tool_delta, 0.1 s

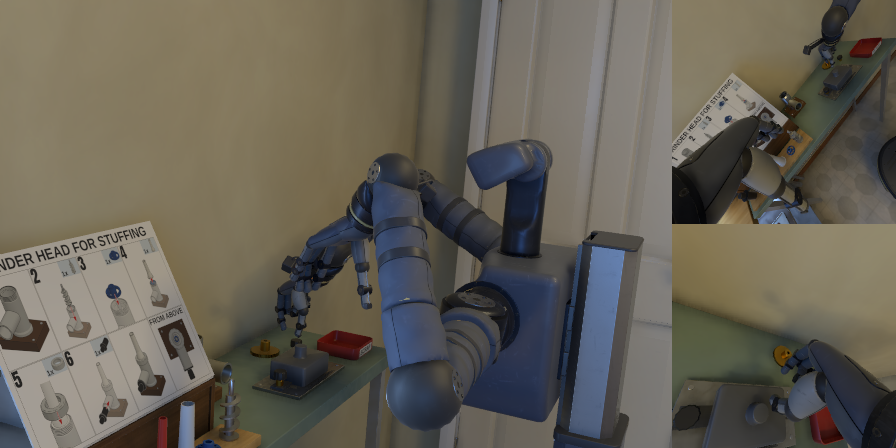R -59 569 1756, -1 100 0, -66 0 76, 21, tips 15 22 124, 15 72 125, 7 44 73, -10 41 63, -22 40 57. L 28 352 1277, 0 100 0, 71 0 -70, 96, tips 15 12 123, 21 -106 124, 4 -106 125, -13 -107 122, -28 -104 102. Base. Camera 669, 1 19 98, 100 -7 0

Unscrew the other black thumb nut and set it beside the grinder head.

R539465499500500516501t500500500i500500500m500500500r500500502l500500502 L500500500500500500500
